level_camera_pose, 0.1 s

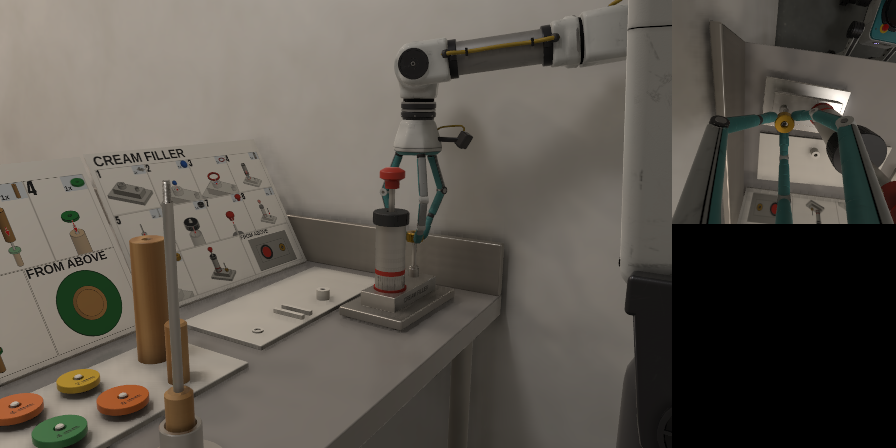R 141 248 1042, 0 100 0, -83 0 -56, 25, tips 0 -18 199, 17 9 199, -16 9 199. Base. Camera 371, 0 22 98, 100 0 0
R535562511500600500417500444025t500500500i500500500m500500500 B500500500

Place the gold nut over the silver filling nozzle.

R535563511500600500417500444010t500507498i490495497m511493496
